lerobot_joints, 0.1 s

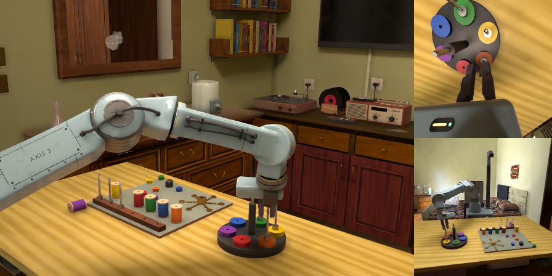R joints 11 63 -39 51 32 84 74, 734 -253 101, 28 19 -94, 56 -83 0, 14. Torso joints 529. Base. Camera -86 -806 527, 71 66 -25, 68 -73 1
{"j1.pos": 10.7, "j2.pos": 63.3, "j3.pos": -39.3, "j4.pos": 51.5, "j5.pos": 31.9, "j6.pos": 84.2, "j7.pos": 73.9, "grip.pos": 19, "t1.pos": 529.0, "forward.pos": 0.0, "left.pos": 0.0, "turn_left.pos": 0.0}

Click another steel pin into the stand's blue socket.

{"j1.pos": 10.9, "j2.pos": 61.6, "j3.pos": -39.8, "j4.pos": 49.3, "j5.pos": 29.4, "j6.pos": 87.8, "j7.pos": 74.5, "grip.pos": 19, "t1.pos": 529.0, "forward.pos": 0.0, "left.pos": 0.0, "turn_left.pos": 0.0}
